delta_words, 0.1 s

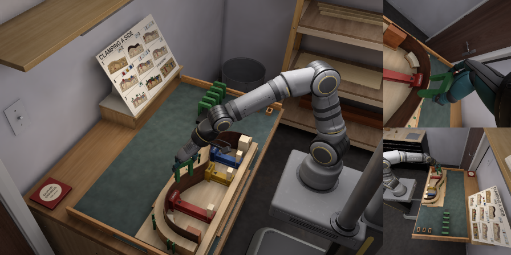R -21 877 733, -13 97 23, -85 1 -53, 40, tips 13 4 105, 14 74 106, 5 38 53. Base. Camera 1105, 0 69 72, 100 -1 0

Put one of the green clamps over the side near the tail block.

R left 12 up 10 near 72 ccw 10 close 15t503529496i501472496m500500500 B500500500
